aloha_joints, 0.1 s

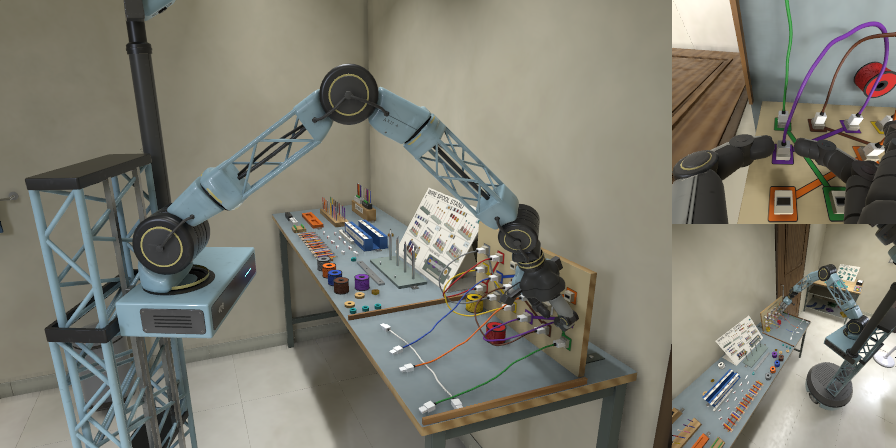R joints -3 49 1 86 27 23 -134, 929 111 141, 40 22 -89, -42 91 3, 23, tips 0 -24 158, 30 124 157, 0 22 160, -30 118 163. Torso joints 565. Base. Camera 553 -997 719, -12 95 -29, 99 11 -4
[-0.058, 0.849, 0.015, 1.504, 0.478, 0.399, -2.339, 0.15, 0.000, -0.024, 0.158, 0.030, 0.124, 0.157, 0.000, 0.022, 0.160, -0.030, 0.118, 0.163, 0.565, 0.000, 0.000, 0.000]

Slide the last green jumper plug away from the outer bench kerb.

[-0.117, 0.766, -0.069, 1.609, 0.492, 0.384, -2.222, 0.14, 0.000, -0.023, 0.158, 0.030, 0.124, 0.157, 0.000, 0.021, 0.161, -0.030, 0.122, 0.159, 0.566, 0.000, 0.000, 0.000]
